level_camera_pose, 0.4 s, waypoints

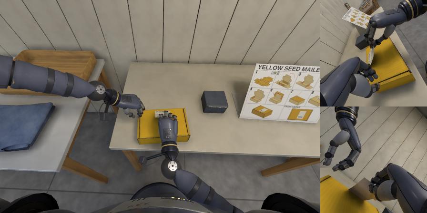R 14 551 324, 0 57 82, -9 -82 57, 0, tips 15 45 123, 21 54 125, 2 53 125, -12 45 120, -28 51 109. L -114 570 346, 5 100 1, -97 5 -23, 10, tips 15 -35 125, 21 -59 125, 4 -60 125, -12 -60 122, -27 -62 109. Base. Head 0 55. Camera 698, 0 82 57, 100 0 0
R503638331500557582491418557000t500500500i500500500m500500500r500500500l500500500 L472642337505600501403505477010t500500500i500500500m500500500r500500500l500500500 B500500500 E500500

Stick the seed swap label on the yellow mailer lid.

R504643328500566575491425566000t505530483i498475486m503487492l500501500 L473643337505600501403505477010t500501500i500500501 B500500501
